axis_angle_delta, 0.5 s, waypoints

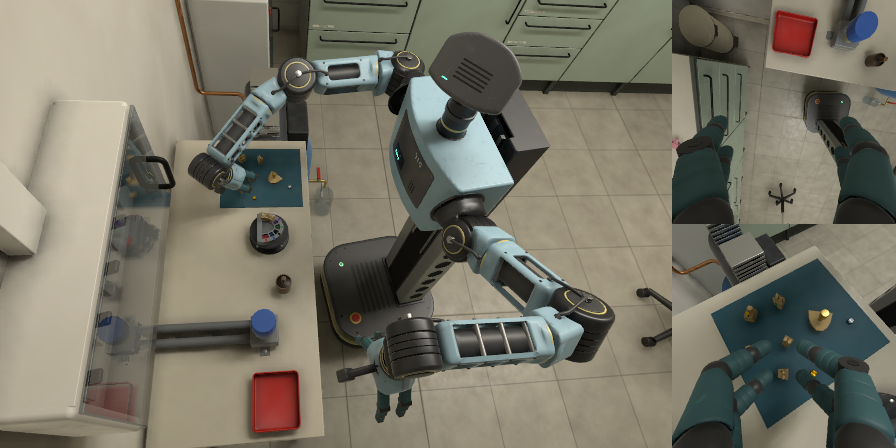R 508 -174 66, -36 -42 -83, -76 65 0, 24, tips 19 -20 131, 19 20 131, -19 21 131, -19 -21 131. L 342 456 339, 0 0 -100, 0 -100 0, 112, tips 19 66 131, 19 -66 131, -19 -66 131, -19 66 131. Base. Camera 536 536 1133, -21 -42 -88, -96 24 12

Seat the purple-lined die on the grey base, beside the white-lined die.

right position: 0.1 -0.1 -3.1; rotation: -0.10 -0.19 -0.98 1.7; index: 0.0 0.0 0.0; middle: 0.0 -0.1 0.0; ring: 0.0 0.1 0.0
left position: 0.0 0.0 0.0; rotation: 0.79 0.61 0.04 0.1
base: 0.0 0.0 0.0
